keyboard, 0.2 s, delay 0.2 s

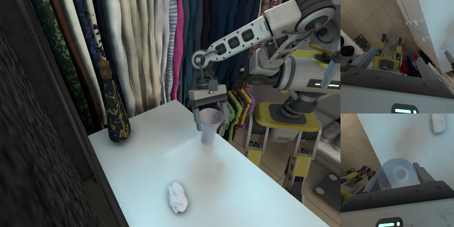R 131 460 494, 16 87 -47, -94 0 -33, 83. L 462 288 449, 0 100 0, -98 0 19, 110. Camera 559, -1 64 77, 100 2 0

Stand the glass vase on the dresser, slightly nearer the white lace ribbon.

R> r6 x10
